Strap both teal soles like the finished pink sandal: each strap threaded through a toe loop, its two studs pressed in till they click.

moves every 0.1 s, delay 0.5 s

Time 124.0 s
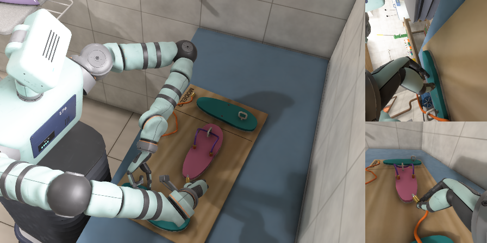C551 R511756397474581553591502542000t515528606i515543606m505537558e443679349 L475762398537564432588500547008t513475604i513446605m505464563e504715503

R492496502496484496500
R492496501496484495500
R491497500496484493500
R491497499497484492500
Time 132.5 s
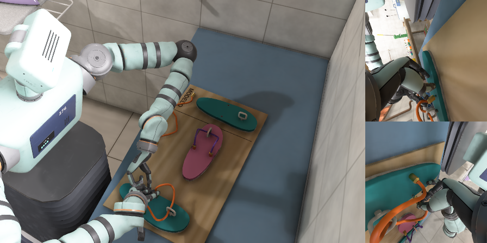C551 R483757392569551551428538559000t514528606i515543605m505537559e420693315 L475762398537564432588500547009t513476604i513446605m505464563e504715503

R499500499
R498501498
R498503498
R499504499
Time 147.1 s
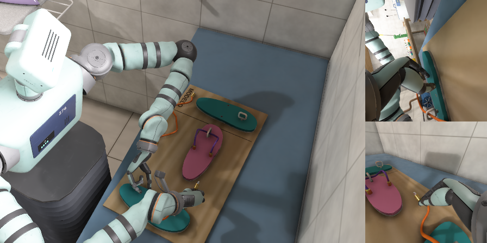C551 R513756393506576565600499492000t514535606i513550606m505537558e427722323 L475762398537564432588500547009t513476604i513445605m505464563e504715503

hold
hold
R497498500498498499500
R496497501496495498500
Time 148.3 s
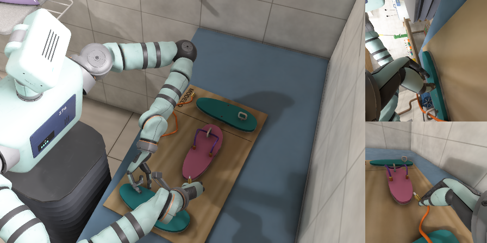C551 R510755396489584554597496526000t514535606i513550606m505537557e430721325 L475762398537564432588500547009t513476604i513445606m505464563e504715503

R491496504490487495500
R491497503489486495500
R491497503489486494500
R491496503490487494500
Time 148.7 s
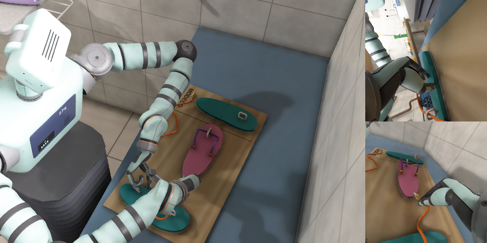C551 R507754397487592537589494546000t514535606i513550606m505537557e432718326 L475762398537564432588500547009t513476604i513445606m505464563e504715503

R491496503491487493500 Li501500499
R491497502492487492500
R491497500493487490500
R491498499494487489500
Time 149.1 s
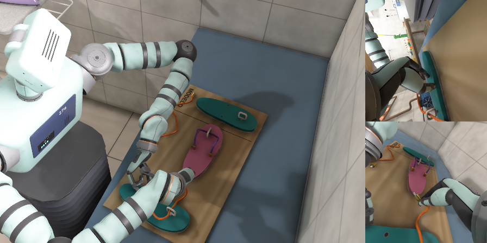C551 R503753398489598519576496564000t514535606i513550606m505537557e434715328 L475762398537564432588500547009t513476604i512445606m505464563e504715503

R491499499495488489500 Li500501500
R490499499496488489500
R490499499496487489500
R491499499496487489500 Li500501501
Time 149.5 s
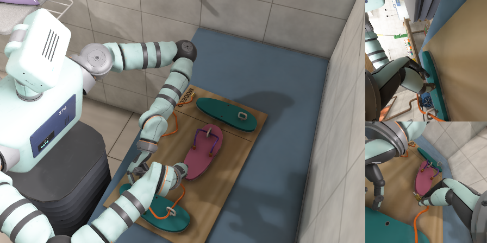C551 R500752398499600504561497579000t514535606i513550606m505537557e434713328 L475762398537564432588500547009t513476604i513445605m505464563e504715503

R491499499495487488500
R490499499495487488500
R491499499496487489500
R491499498496488489500
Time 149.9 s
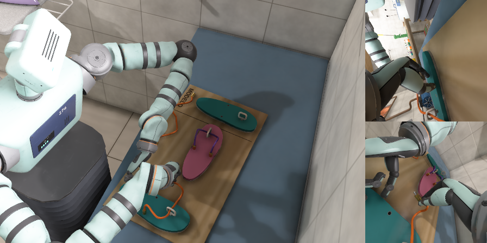C551 R497752398517599498544494590000t514535606i513550606m505537557e431716325 L475762398537564432588500547009t513476604i513445605m505464563e504715503

R491499498495488489500 Li499500500
R491500498495487489500
R492500498496486490500
R494500498497485491500
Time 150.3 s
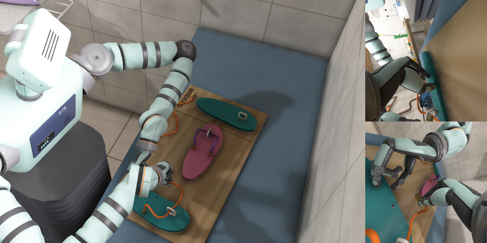C551 R494752397535594497524495597000t514535606i513550606m505537557e427719322 L475762398537564432588500547009t513476604i513446606m505464563e504715503

R495499498497485491500 Li500499499
R495500497497485492500
R496500497497484492500
R496500497497484492500
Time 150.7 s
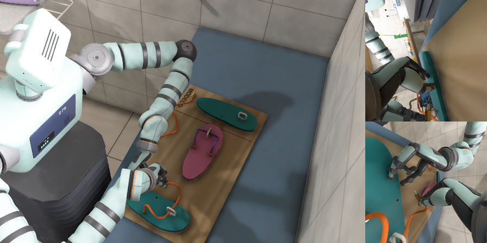C551 R491753396551586499504499600000t514535606i513550606m505537557e423722319 L475762398537564432588500547009t513476604i513446606m505464563e504715503

R495500497496485492500
R496499498496485492500
R496499498497484492500
R496500497497484492500
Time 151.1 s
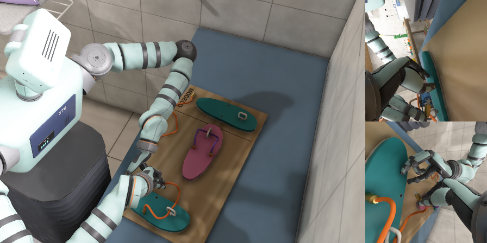C551 R490753395561579509480505598000t514535606i513550606m505537557e420725318 L475762398537564432588500547009t513476604i513445605m505464563e504715503

R496500497496484492500
R496500497496484492500 Li500500501
R497500497497485493500
R497500497497485493500
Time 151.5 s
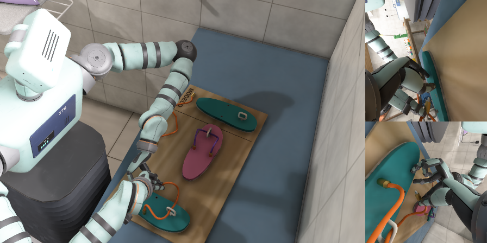C551 R488753395567571520458514590000t514535606i513550606m505537557e418727317 L475762398537564432588500547009t513476604i513445605m505464563e504715503

R497500497497485492500
R497499498497486493500
R497499499497490495500
R498499499498494497500 Li500501499
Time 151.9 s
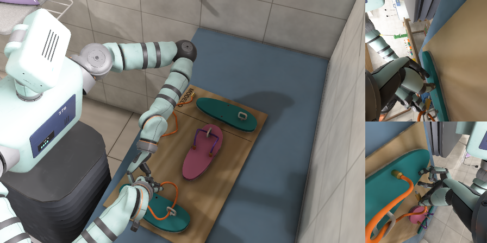C551 R487753394569564534440524576000t514535606i513550606m505537557e417729317 L475762398537564432588500547009t513476604i513445605m505464563e504715503

R499499499499497498500
R499498500
hold
hold
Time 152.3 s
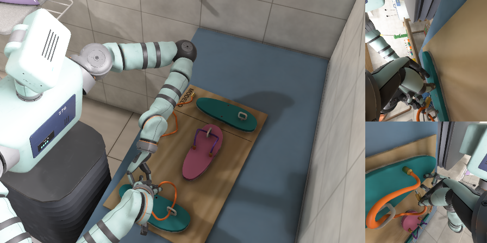C551 R486754393566559546428534560000t514535606i513550606m505537557e418730318 L475762398537564432588500547009t513476604i513445606m505464563e504715503

hold
R499499500502500499500
R499500499503500497500
R498502498505500495500
R498503498507500494500 Li500500501
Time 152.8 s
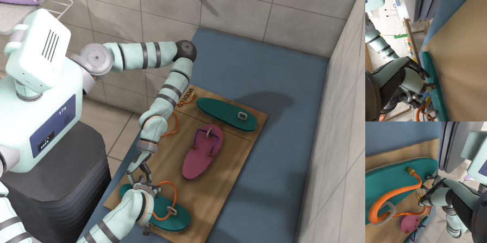C551 R486754393566558548426536557000t514535606i513550606m505537557e418730318 L475762398537564432588500547009t513476604i513446605m505464563e504715503

R499502498508500493500
R499502498508500493500
R499502499506500495500
R499501500503500497500
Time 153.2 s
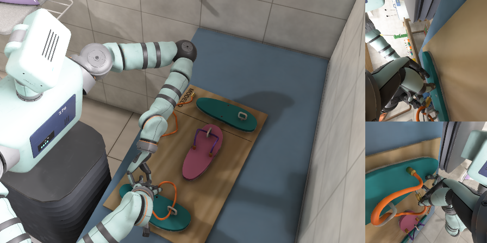C551 R486754393567554550427537558000t514535606i513550606m505537557e417732318 L475762398537564432588500547009t513476604i513446605m505464563e504715503

R499499500502500498500
Li500500499
hold
hold
